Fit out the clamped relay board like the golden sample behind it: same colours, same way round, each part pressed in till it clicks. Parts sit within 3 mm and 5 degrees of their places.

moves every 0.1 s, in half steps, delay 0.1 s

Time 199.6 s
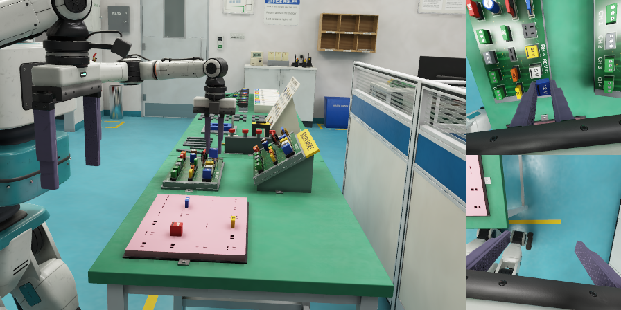C514 R437557444500600500481500402128e383517399 L487593645500600499600500497025e414532664

L487508613
L490520589
L493532563
L498536536
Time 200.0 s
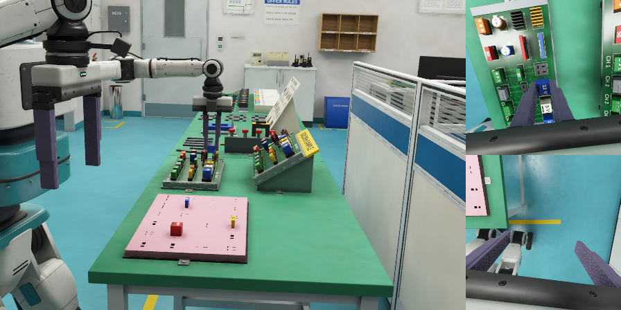C514 R437557444500600500481500402128e383517399 L484597665500600499600500497025e409531666

L498534515
L501528503500502500500
L500522500
L501514498
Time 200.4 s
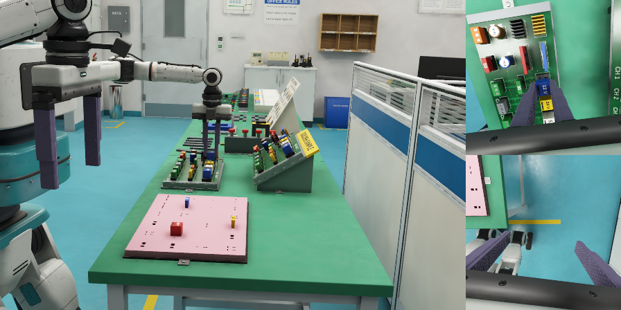C514 R437557444500600500481500402128e383517399 L484603667500600500600500496025e409531666

L501506498
hold
hold
L500502500
L499506502
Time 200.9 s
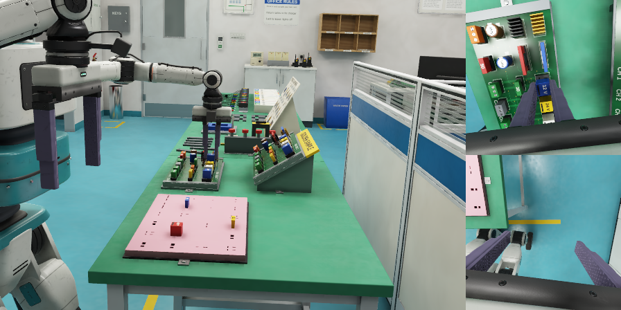C514 R437557444500600500481500402128e383517399 L484605667500600500600500496024e409532666

L499510502
L500514500
L500524500
L500534500
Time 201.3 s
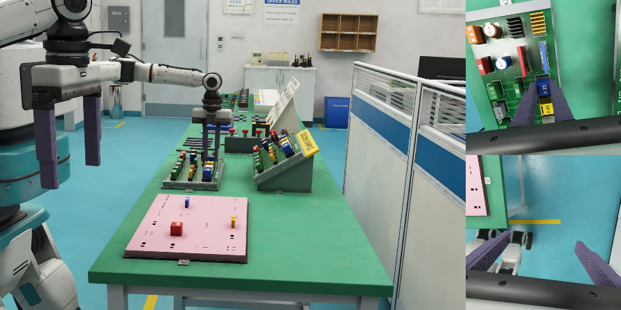C514 R437557444500600500481500402128e383517399 L484607667500600500600500496024e409532666

L500540500
L500548500
L500548500
hold
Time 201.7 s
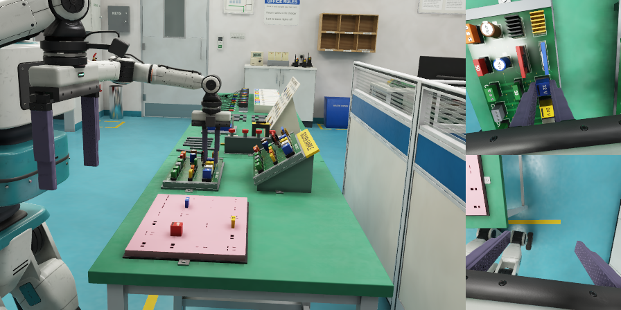C514 R437558443500600500481500402128e383517399 L484609667501600500600499496024e410532666

hold
L500520500
L500502500
L500498500
hold
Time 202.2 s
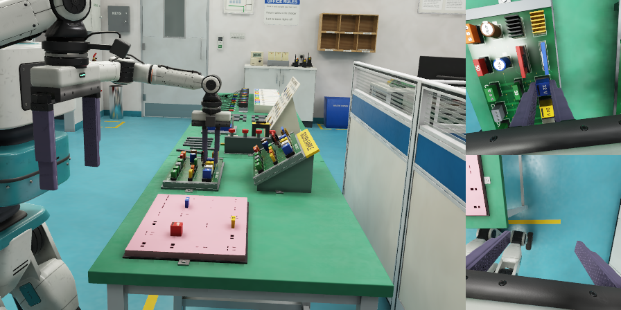C514 R437558444500600500481500402128e383517399 L484609667500600500600500496024e409532666

L500498500500500500500
hold
hold
L500498500500500500510
L500498500500500500507
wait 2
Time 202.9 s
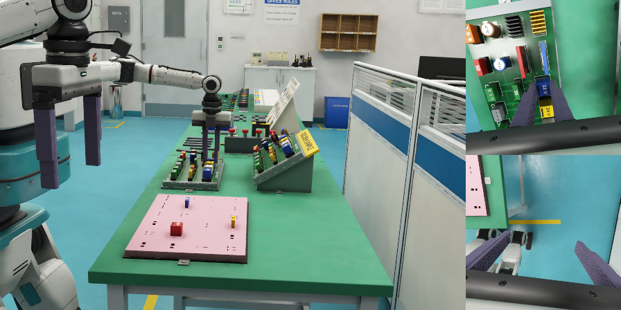C514 R437557444500600500481500402128e383517399 L484609667500600500600500496024e409532666

hold
hold
L500498500
L500490500
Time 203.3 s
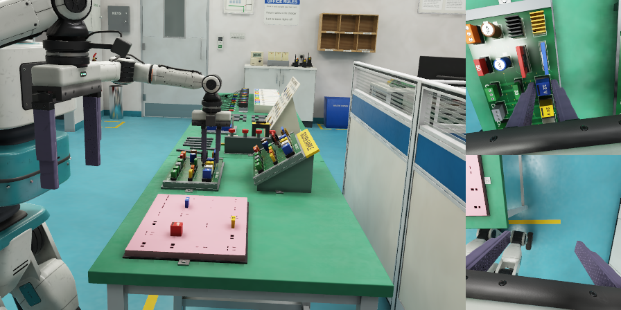C514 R437557444500600500481500402128e383517399 L484608667500600500600500496031e409532666

L499478497
L501466494
L503458488
L505462464
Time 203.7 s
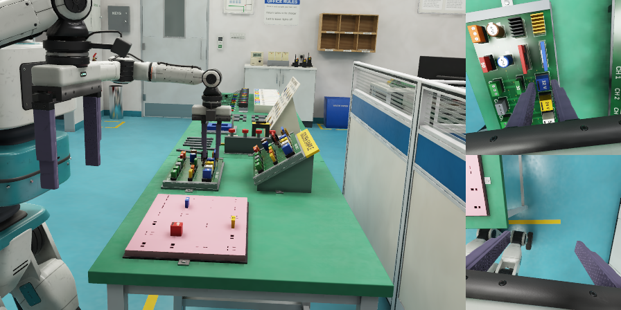C514 R437557444500600500481500402128e383517399 L484602666500600500600500496031e409531666

L509472438500500500494
L514486413
L516494394
Re500502500 L518500383e545506482
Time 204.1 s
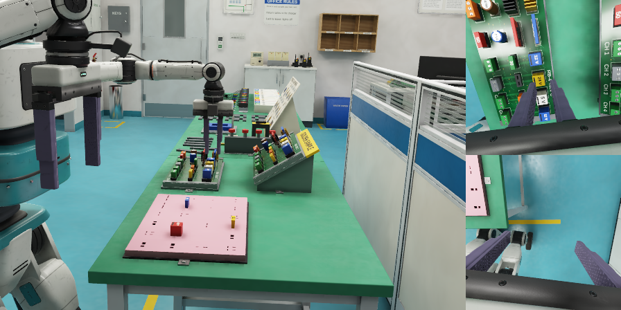C514 R437557444500600500481500402128e383517399 L487597648501600500600499496025e413533665

L520502379e554504479
L520500379
L517500380499500502500
L517500380
